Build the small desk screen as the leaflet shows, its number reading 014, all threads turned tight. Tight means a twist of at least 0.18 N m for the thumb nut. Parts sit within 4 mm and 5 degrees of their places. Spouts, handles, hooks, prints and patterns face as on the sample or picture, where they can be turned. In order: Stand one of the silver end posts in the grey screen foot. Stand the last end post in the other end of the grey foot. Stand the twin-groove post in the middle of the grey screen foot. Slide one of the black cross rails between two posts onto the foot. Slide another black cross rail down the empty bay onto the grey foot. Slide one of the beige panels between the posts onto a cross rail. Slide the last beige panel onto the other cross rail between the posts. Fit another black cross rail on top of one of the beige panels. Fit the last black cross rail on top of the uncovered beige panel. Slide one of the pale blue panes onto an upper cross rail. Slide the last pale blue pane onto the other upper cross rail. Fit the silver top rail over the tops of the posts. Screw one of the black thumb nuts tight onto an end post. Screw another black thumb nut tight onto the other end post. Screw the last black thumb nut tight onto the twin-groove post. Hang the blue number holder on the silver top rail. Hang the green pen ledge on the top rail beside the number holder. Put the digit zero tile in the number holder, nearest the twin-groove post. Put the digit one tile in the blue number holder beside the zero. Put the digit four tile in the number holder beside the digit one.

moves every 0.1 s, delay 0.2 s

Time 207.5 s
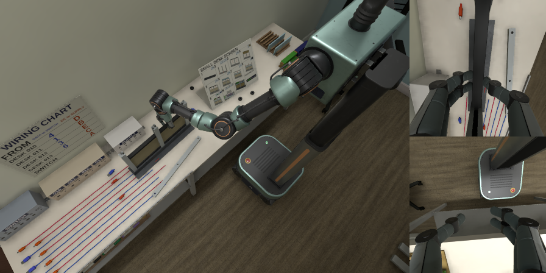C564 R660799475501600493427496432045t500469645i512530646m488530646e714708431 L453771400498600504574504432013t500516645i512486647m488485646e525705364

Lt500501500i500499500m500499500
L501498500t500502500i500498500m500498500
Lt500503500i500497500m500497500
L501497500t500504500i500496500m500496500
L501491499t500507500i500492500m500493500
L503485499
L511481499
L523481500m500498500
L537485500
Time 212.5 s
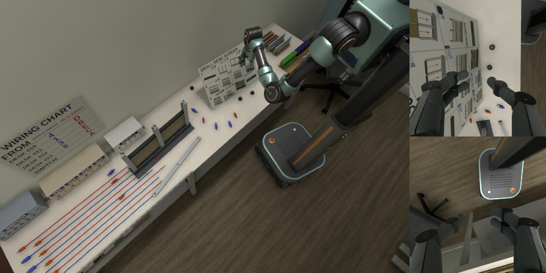C564 R729798498500600494410497456045t500469645i512530646m488530646e768708441 L563761494500600504551504414033t500526645i512475647m488476646e591722419

B510437458
B510436457
B509441459
B508448463
B507457469
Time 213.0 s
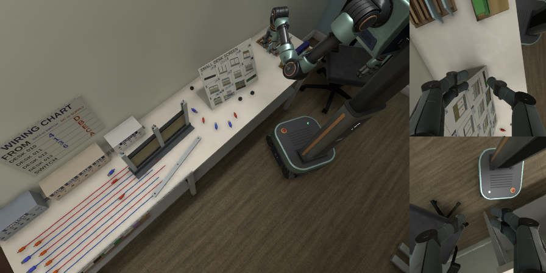C564 R766799511498600494405496470045t500469645i512530646m488530646e792708447 L602760532500600504537504407033t500526645i512475647m488476646e614722450

B505470479
B503484489
hold
hold
hold
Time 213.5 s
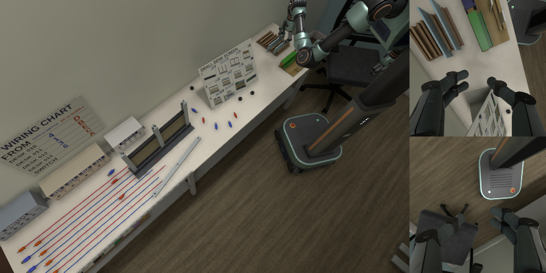C564 R786799515497600494403495478045t500469645i512530646m488530646e809708449 L625760549500600504529504404033t500526645i512475647m488476646e632722469

hold
hold
hold
hold
hold
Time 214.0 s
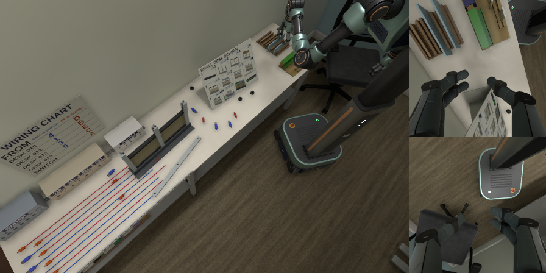C564 R785799514497600494403496478045t500469645i512530646m488530646e809708449 L623760548500600504530504405033t500526645i512475647m488476646e631722469

hold
hold
L504503505500498500500t500496500i500504500m500503500
L508509513500495500500t500496499i500504499m500503499
L513518525500492501500t500497500i500503500m500503500
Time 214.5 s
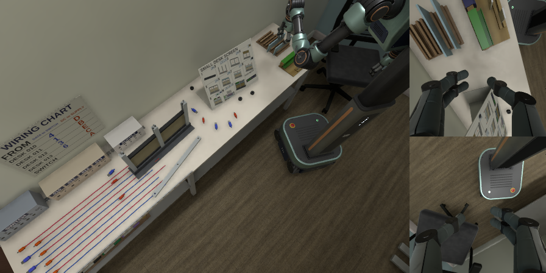C564 R785799514497600494403496478045t500469645i512530646m488530646e809708449 L623760548500600504530504405033t500526645i512475647m488476646e632722469

L517524535500489501500t500496499i500504499m500503499
L520528541500487501500t500491497i500508498m500507498
L521530543500486501500t500498500i500502500m500501500
L522531543501485501500t500503501i500498501m500498501
L521530541501485501500
